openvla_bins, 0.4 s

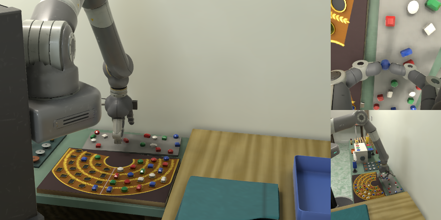R -165 103 1989, -2 90 43, 5 -43 90, 13, tips 0 -20 158, 30 118 162, 0 16 160, -30 121 160. Base. Camera 892, 2 -93 -37

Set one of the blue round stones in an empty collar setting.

66 125 104 128 128 128 18 128 128 128 128 128 128 128 128 128 128 128 128 128 128 128
